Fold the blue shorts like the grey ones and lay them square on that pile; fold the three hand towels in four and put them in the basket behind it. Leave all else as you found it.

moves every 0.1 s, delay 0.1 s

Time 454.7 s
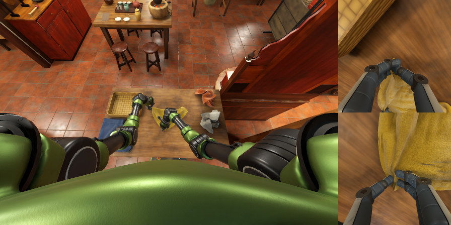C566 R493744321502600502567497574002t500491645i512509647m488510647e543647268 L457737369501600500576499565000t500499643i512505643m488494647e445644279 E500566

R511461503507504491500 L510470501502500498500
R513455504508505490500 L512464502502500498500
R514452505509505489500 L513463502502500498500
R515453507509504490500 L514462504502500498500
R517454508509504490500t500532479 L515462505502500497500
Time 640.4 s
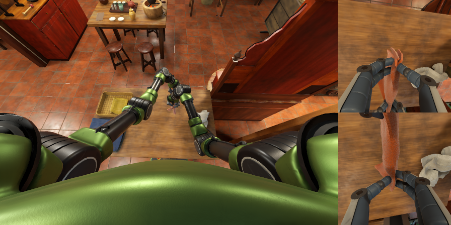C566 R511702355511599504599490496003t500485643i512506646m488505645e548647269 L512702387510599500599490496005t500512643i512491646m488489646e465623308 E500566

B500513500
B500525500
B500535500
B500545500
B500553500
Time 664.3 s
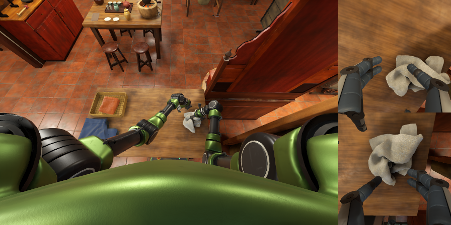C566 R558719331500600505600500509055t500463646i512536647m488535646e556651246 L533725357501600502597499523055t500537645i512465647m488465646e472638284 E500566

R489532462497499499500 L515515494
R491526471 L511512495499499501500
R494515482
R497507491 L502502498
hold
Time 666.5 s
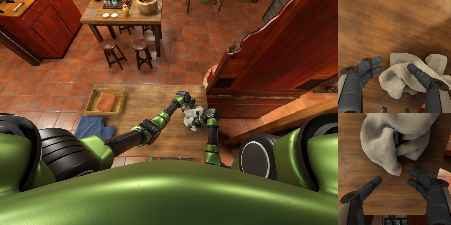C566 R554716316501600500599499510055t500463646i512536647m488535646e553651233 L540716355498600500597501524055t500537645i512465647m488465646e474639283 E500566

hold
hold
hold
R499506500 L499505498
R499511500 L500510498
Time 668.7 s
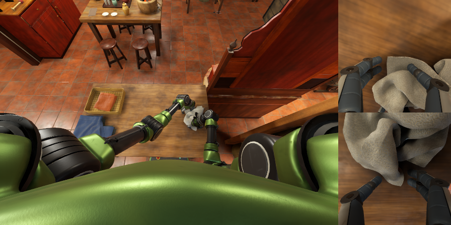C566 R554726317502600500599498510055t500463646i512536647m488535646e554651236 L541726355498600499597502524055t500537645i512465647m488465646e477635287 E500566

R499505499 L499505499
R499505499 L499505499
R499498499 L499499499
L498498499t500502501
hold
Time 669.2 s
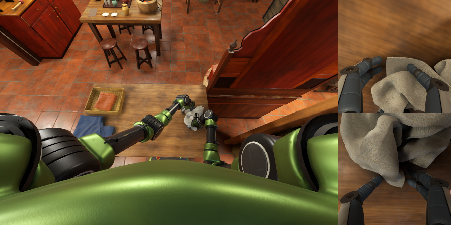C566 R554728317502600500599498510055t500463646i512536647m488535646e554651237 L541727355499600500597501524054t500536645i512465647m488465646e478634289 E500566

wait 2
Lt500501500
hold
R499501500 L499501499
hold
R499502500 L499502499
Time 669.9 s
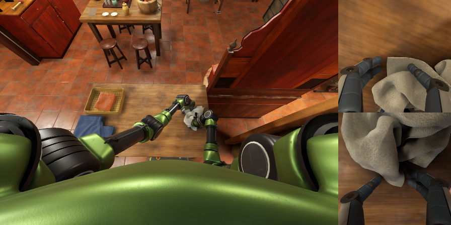C566 R554727317502600500599498510055t500463646i512536647m488535646e554651236 L541727355499600499597502524055t500537646i512465647m488465646e478634288 E500566

R500502500
R500502499
R500503499
hold
hold
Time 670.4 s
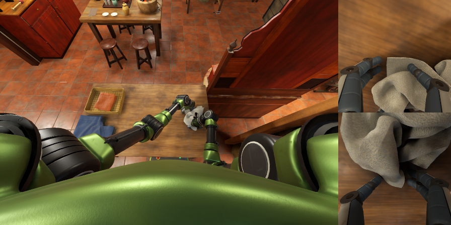C566 R554728317501600500599499510055t500463645i512536647m488535646e554651237 L541727355499600500597501524055t500537645i512465647m488465646e478634288 E500566

Rt500502500i500498500m500498500 Lt500498500i500502500m500502500
R500502499t500505500i500495500m500495500 Lt500495500i500505500m500505500
R500501499
Ri500495500m500495500 Lt500495500i500505500m500505500
Rt500505500i500495500m500495500 Lt500495500i500505500m500505500
Rt500505500i500495500m500495500 Lt500495500i500505500m500505500
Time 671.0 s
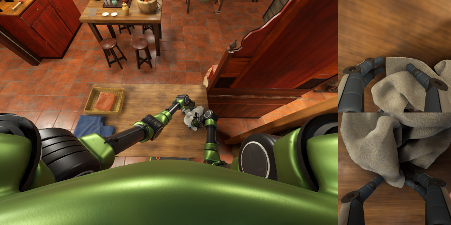C566 R554728317501600500599499510048t500465645i512531647m488530646e554651237 L541727355499600500597501524047t500534645i512469647m488469647e478634288 E500566

Rt500505500i500495500m500495500 Lt500495500i500505500m500505500
Rt500505500i500495500m500496500 Lt500495500i500505500m500505500
Rt500505500i500495500m500496500 Lt500495500i500505500m500505500
R500502499t500505500i500495500m500496500 Lt500495500i500505500m500505500
Rt500505500i500495500m500496500 L498502498t500495500i500505500m500505500
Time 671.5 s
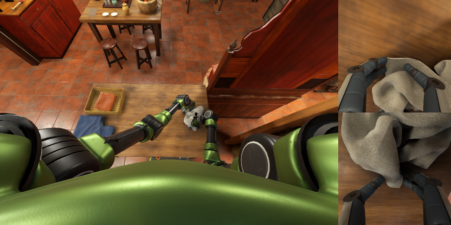C566 R554728317501600500599499510037t500469646i512524647m488524646e554651237 L541727355499600500597501524035t500528645i512477647m488476647e478634288 E500566

Rt500505500i500495500m500496500 Lt500495500i500505500m500505500
R500501499t500505500i500495500m500496500 Lt500495500i500505500m500505500
Rt500505500i500495500m500496500 Lt500495500i500505500m500505500
R500502499t500505500i500495500m500496500 Lt500495500i500505500m500505500
Rt500505500i500495500m500496500 Lt500495500i500505500m500505500
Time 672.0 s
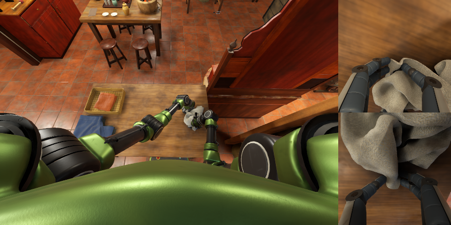C566 R554728317501600500599499510027t500474646i512517647m488519646e554651237 L541727355499600500597501524022t500523645i512483647m488483647e478634288 E500566

Rt500505500i500495500m500496500 Lt500495500i500505500m500505500
Rt500505500i500495500m500496500 Lt500495500i500505500m500505500
R500501499t500505500i500495500m500496500 L498503499i500505500m500506500
Rt500506500i500495500m500496500 Lt500495500i500505500m500506500
Ri500495500m500496500 L498502499t500501500i500506500m500507499
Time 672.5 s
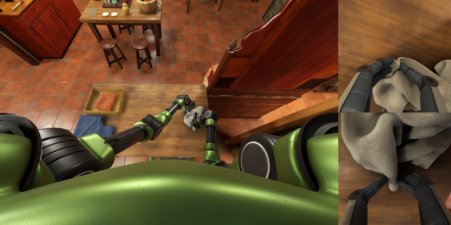C566 R553728317501600500599499510015t500479646i512509647m488513646e554651237 L541727355499600500597501524010t500517645i512490647m488489648e478634289 E500566

R500502499t500506500i500495500m500496500 L498502498t500501500i500506500m500507499
Rt500506500i500494500m500495500 Li500506499m500508499
Rt500506500i500494500m500495500 Li500507499
Rt500506500i500494500m500495500 Lm500508499
R501502499t500506499m500495500 Lt500491497i500509496m500510495
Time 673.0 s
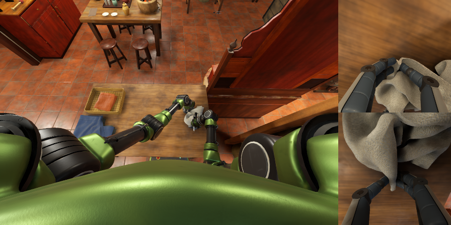C566 R554728317502600500599498510005t500483646i512504648m488508647e555651237 L541727355499600500597501524007t500519645i512495647m488493648e478634289 E500566

Rt500507499m500495500 Lt500478490i500518490m500519489
R501502499t500503499m500494500 L500501499t500467482i500526484m500527483
Rt500507497i500494497m500496498 Lt500468482i500525484m500526484
Rt500521490i500484491m500486492 L499501498m500525485
R500501498t500532482i500475485m500478486 L499502498
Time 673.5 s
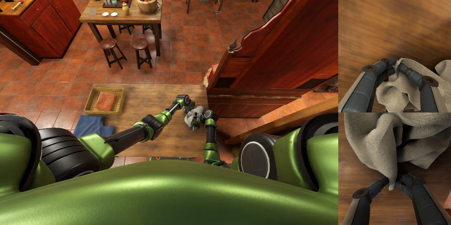C566 R553728317502600500599498510003t500483646i512503648m488504647e554651237 L541727355498600499597502524001t500515644i512497646m488497646e478634289 E500566

R500501498t500536478i500472482m500475484
hold
R500501499
Rt500534480 L499501498
hold
R500502499
L499502499
hold
R500501499
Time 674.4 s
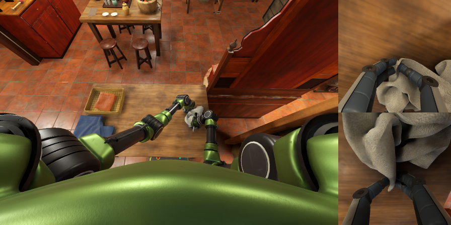C566 R554728317502600500599498510000t500486645i512501647m488502645e554651236 L541727355498600499597502524001t500515644i512497646m488497646e478634288 E500566

hold
hold
R500502499
L499501498
hold
hold
R500501499
L499502498
hold
R499502499
hold
hold
R500501499
hold
hold
R500502499
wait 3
R500501499
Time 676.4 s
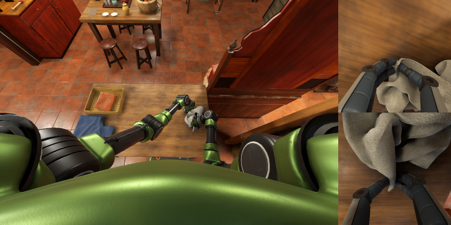C566 R554728317502600500599498510000t500486645i512501647m488502645e554651236 L541727355498600499597502524001t500515644i512497646m488497646e478634288 E500566

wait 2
R499493499 L498494498
R499484500500500501500 L496485499
R498470501 L493472500500499499500
R496460503500500502500 L489461502501498499500
R494455506501500501500 L485456505502496498500
R491455510502500500500 L480455508502494498500
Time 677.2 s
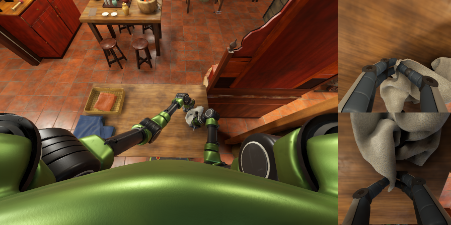C566 R553720317501600500599499510000t500486645i512501647m488502645e554651235 L539720355499600499597501525000t500515643i512498646m488497646e474637284 E500566

R490457513504501499500 L477457512503492497500
R489459516506501498500 L475458514504490497500t500471484
R488460517507502498500 L474460515504489497500
R487461518507501498500 L473461515504489497500
R487461519506501498500 L473461516504489497500
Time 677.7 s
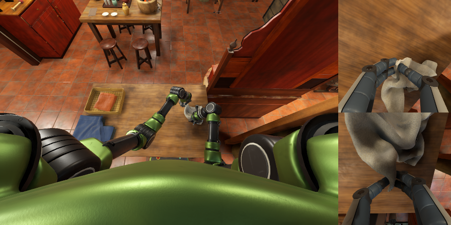C566 R550703323502600506600497509000t500486645i512501647m488502645e555651235 L530703360503600504593496535000t500514643i512498646m488497646e467642278 E500566

R487461520506501498500 L473462517504490497500
R487462521506501498500 L473462517504490497500
R487462521507502498500 L473462518505490497500
R487463522508501498500 L473462518505489496500
R487463523508501498500m500476486 L473463519505489495500
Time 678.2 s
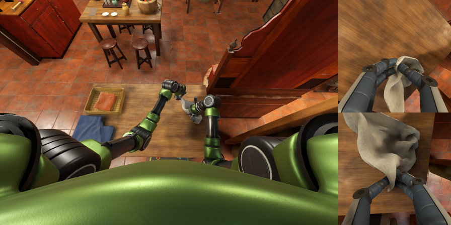C566 R544686332506599516600493506000t500486645i512501647m488502645e556651242 L519685368507599512586488550000t500513643i512498646m488497646e461644276 E500566

R486463524509501498500 L473463519505490494500
R486463525509501498500 L472464520506490494500
R486464526509501498500 L473464520506490494500
R486464527509501498500 L473464521506490494500
R486464527509501497500 L473463521506490494500
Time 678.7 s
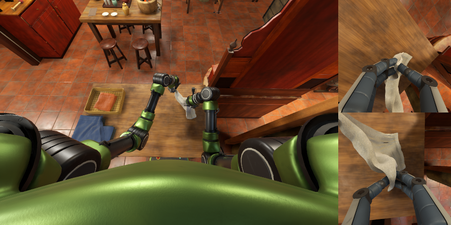C566 R539672342509596526599490504000t500486645i512501647m488503646e556651249 L509672376512597519577479560000t500513643i512499646m488498646e458645277 E500566

R486465526509501498500 L474464520506490494500
R488469522508501498500 L478470517505491495500
R490476517506501499500 L482476513504493496500
R494485510504501499500 L489485508
R497492504
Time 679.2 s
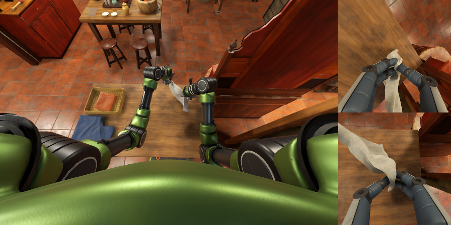C566 R534659353513592537599486501000t500486645i512501647m488503646e554650259 L499659384516594528567468567000t500513643i512499646m488498646e456644279 E500566

hold
hold
hold
hold
hold
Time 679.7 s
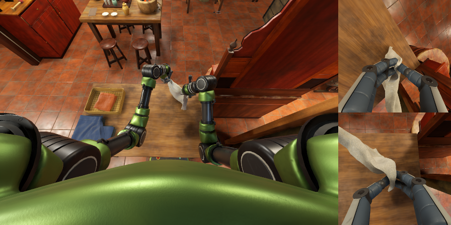C566 R534657354513591538599486500000t500486645i512501647m488503646e554650261 L498657385517594530566467568000t500513643i512499646m488498646e455644280 E500566

L500500498
R501500498
hold
hold
hold
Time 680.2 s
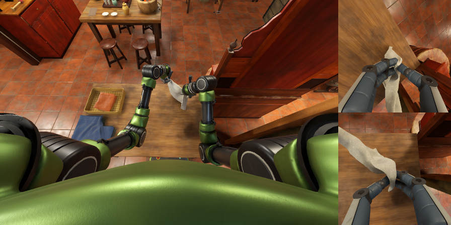C566 R534657354513591538599486500000t500486645i512501647m488503646e554650260 L498657385517594530566467568000t500513643i512499646m488498646e456644279 E500566

hold
L500499499
hold
hold
hold
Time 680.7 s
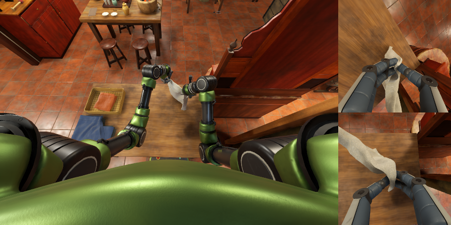C566 R534657354513591538599486500000t500486645i512501647m488503646e554650260 L498657385517594530566467568000t500513643i512499646m488498646e456644280 E500566

hold
hold
hold
hold
hold
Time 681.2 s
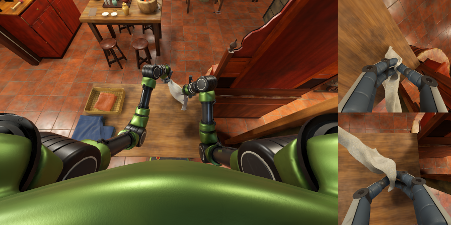C566 R534657354513591538599486500000t500486645i512501647m488503646e554650260 L498657385517594530566467568000t500513643i512499646m488498646e456644280 E500566

hold
hold
hold
hold
hold
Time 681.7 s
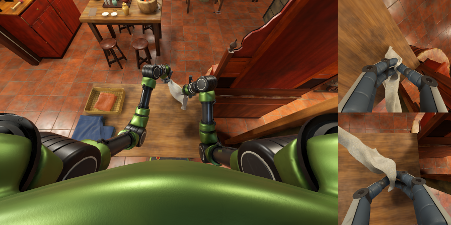C566 R534657354513591538599486500000t500486645i512501647m488503646e554650260 L498657385517594530566467568000t500513643i512499646m488498646e456644280 E500566

hold
hold
hold
hold
hold
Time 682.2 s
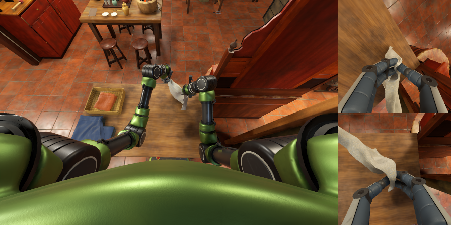C566 R534657354513591538599486500000t500486645i512501647m488503646e554650260 L498657385517594530566467568000t500513643i512499646m488498646e456644280 E500566

hold
hold
hold
R500497499 L500497499
R500491499e500491502 L500491499e500491501
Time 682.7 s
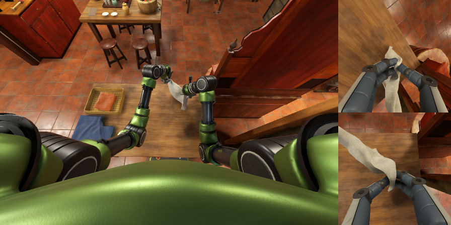C566 R534657354513591538599486500000t500486645i512501647m488503646e554650260 L498657385517594530566467568000t500513643i512499646m488498646e456644280 E500566

R500481499e500482502 L500481499e500482501
R499472499e500474503 L500472499e501474502
R499466499e499472505 L500466498e501471503
R499468499e499472504 L500468498e501472503
R500471499e500473503 L499471499e500472502
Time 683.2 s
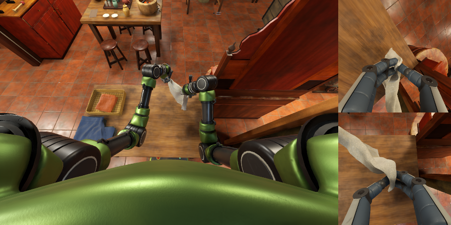C566 R534656354513591538599486500000t500486645i512501647m488503646e554650261 L498656385517594529566467568000t500513643i512499646m488498646e456644280 E500566

R500475499e500473500 L499475499e500473501
R500480499e500474498 L499480499e500474499
hold
hold
hold
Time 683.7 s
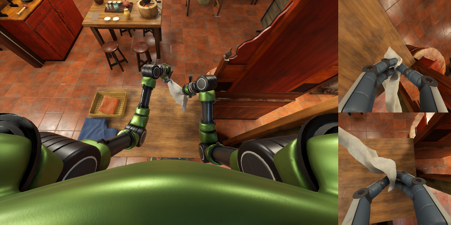C566 R534657354513591538599486500000t500486645i512501647m488503646e554650260 L498657385517594530566467568000t500513643i512499646m488498646e456644279 E500566

hold
hold
hold
hold
hold
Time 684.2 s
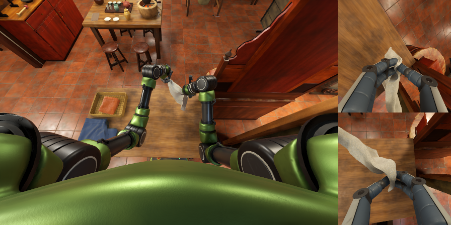C566 R534657354513591538599486501000t500486645i512501647m488503646e554650260 L498657385517594529566467568000t500513643i512499646m488498646e456644279 E500566

hold
L500499499
hold
hold
hold
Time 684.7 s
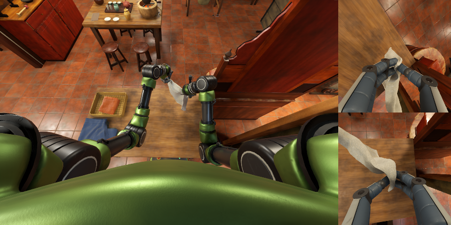C566 R534657354513591538599486500000t500486645i512501647m488503646e554650260 L498657385517594529566467568000t500513643i512499646m488498646e456644280 E500566

hold
hold
hold
hold
hold
hold
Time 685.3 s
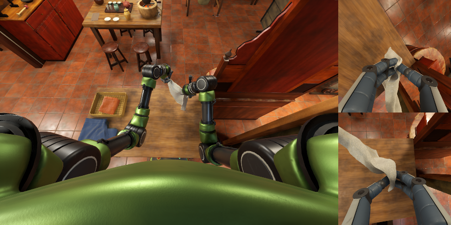C566 R534657354513591538599486500000t500486645i512501647m488503646e554650260 L498657385517594530566467568000t500513643i512499646m488498646e456644279 E500566

hold
hold
hold
hold
hold
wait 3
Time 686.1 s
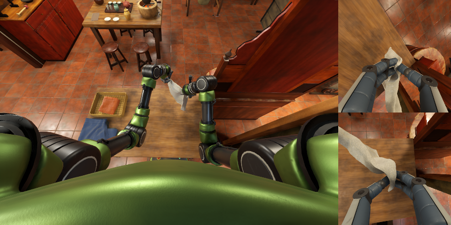C566 R534657354513591538599486500000t500486645i512501647m488503646e554650260 L498657385517594530566467568000t500513643i512499646m488498646e456644280 E500566

hold
L500499499
R500500499500498498500 L501500501500501500500
R500501500501496496500 L503501505500502500500
R500502502501493494500 L506502509501504500500
R499503504502490492500 L508503513501506499500
R499504505502489491500 L510504515501507499500
R499504505502488491500 L510503516501508499500
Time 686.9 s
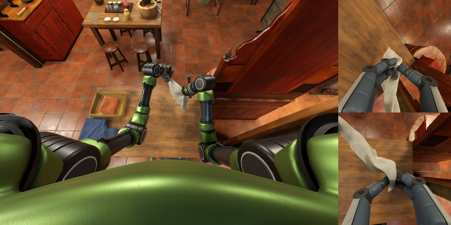C566 R534658355516590541597479508000t500486645i512501647m488503646e554650261 L500658388518594529569467564000t500513643i512499646m488498646e456643282 E500566

R500504504502488491500t500533480 L510503516501508499500
R500504504501488491500 L510503516501507499500
R500504504501488490500 L510503516501507499500
R499504504502488490500 L510503516501507499500
R499504504502488490500 L510504515501508500500
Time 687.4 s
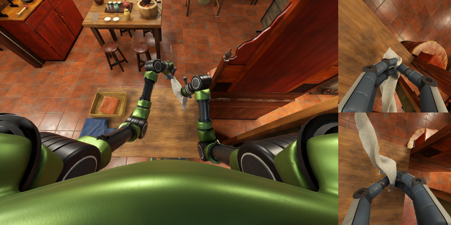C566 R534660358521586546590464525000t500486645i512501647m488502645e552649263 L505660396523593527576465556000t500513643i512499646m488498646e458638290 E500566

R499504504502488491500 L510504516501508500500
R500504504502488491500 L510504515501508499500
R500504504502488490500 L510503516501507499500
R500504504502488490500 L510503516501507499500
R500504504501488490500 L510503515501507499500
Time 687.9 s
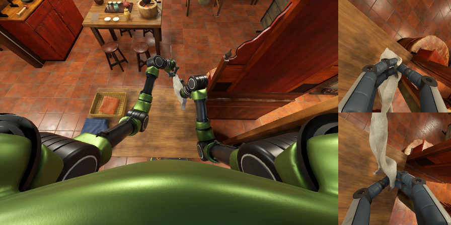C566 R534662360524582552580453537000t500487645i512501647m488502645e552649263 L509662402526593526581465548000t500513643i512499646m488498646e459634296 E500566

R500503503501490492500 L509503513501506499500
R500502502501492494500 L507502510501505499500
R500501501
hold
L500499499
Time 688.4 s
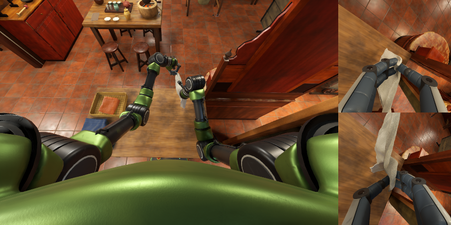C566 R534663361525579556570445545000t500487645i512501647m488502646e551649263 L512663407529593525583463541000t500513643i512499646m488498646e460629302 E500566

hold
hold
hold
hold
hold
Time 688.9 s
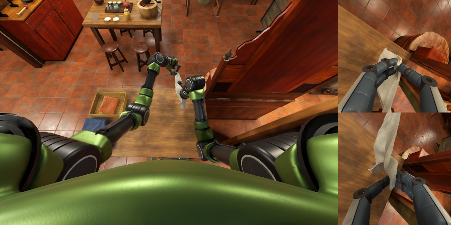C566 R534663362525579556570445545000t500487645i512501647m488502645e551649263 L512663407529593525583463541000t500513643i512499646m488498646e460629303 E500566

hold
hold
hold
hold
hold
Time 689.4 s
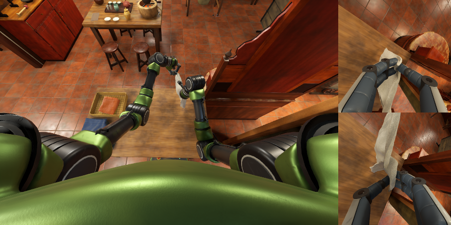C566 R534663362525579556570445545000t500487645i512501647m488502646e551649263 L512663407529593525583463541000t500513643i512499646m488498646e460629303 E500566

hold
hold
hold
hold
hold
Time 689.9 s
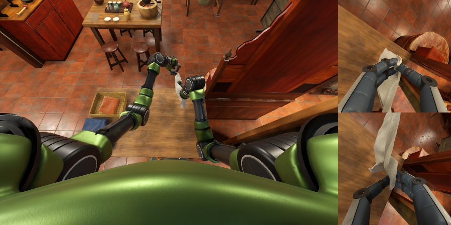C566 R534663362525579556570445545000t500487645i512501647m488502645e551649263 L512663407529593525583463541000t500513643i512499646m488498646e460629303 E500566

hold
hold
hold
hold
hold
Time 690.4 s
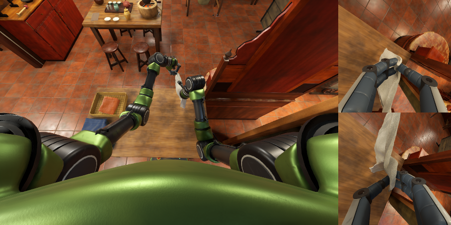C566 R534663362525579556570445545000t500487645i512501647m488502645e551649263 L512663407529593525583463541000t500513643i512499646m488498646e460629303 E500566

hold
hold
hold
hold
hold
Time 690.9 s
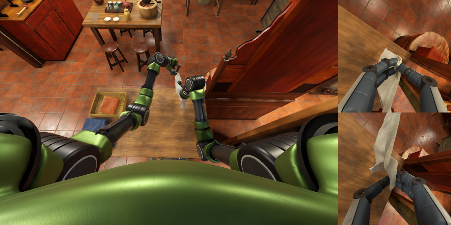C566 R534663362525579556570445545000t500487645i512501647m488502645e551649263 L512663407529593525583463541000t500513643i512499646m488498646e460629303 E500566

hold
hold
hold
hold
hold
hold
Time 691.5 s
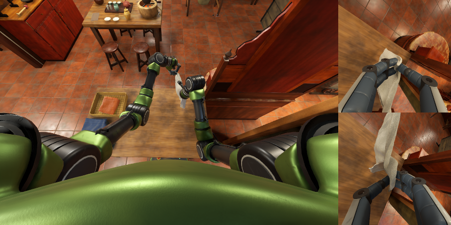C566 R534663362525579556570445545000t500487645i512501647m488502645e551649263 L512663407529593525583463541000t500513643i512499646m488498646e460629303 E500566

hold
hold
R499500499
R499504500 L498499499
R498508502499500500500 L495500499499499500500
R497515504499501501500 L492500499499497500500
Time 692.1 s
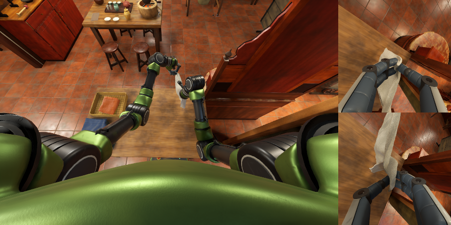C566 R534664362525579556570445545000t500487645i512501647m488502646e551649263 L512663407529593525583463541000t500513643i512499646m488498646e460629303 E500566

R496520506499502502500 L489501498499495500500
R495523508499502502500 L486501498499495500500
R494523510498502502500 L483501499499494499500
R492519514498501502500 L479501499499492499500
R490517517498501503500 L476502500499488498500
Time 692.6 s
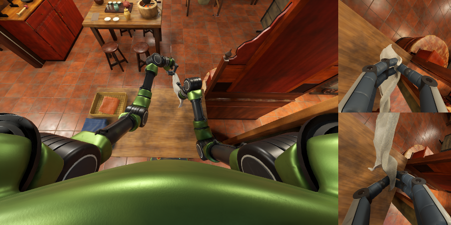C566 R532673365525581554573448545000t500487645i512501647m488502646e551649264 L507664407527593525580464547000t500513643i512499646m488498646e459630301 E500566

R488514519498501503500 L473502500499486497500
R488513520498502503500 L472501500499485497500
R488511521497502503500 L472501499499485497500
R488511521497502503500 L472502499499486497500
R488511521 L473502499499486497500
